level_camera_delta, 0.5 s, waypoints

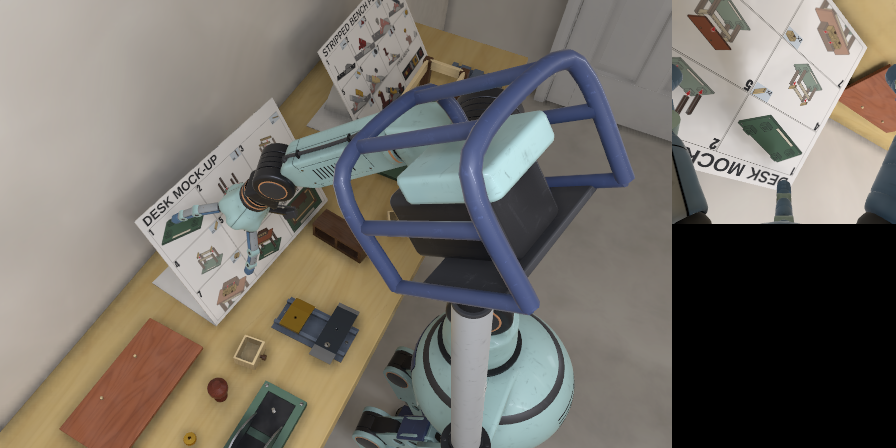R -215 959 696, -49 85 17, -39 -4 -92, 142, tips 0 -97 137, 84 48 137, -85 49 137. Base. Camera 1167, 0 80 59, 100 -1 0

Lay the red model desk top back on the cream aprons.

R398525347489500468500t500500500i500500500m500500500 B500500500
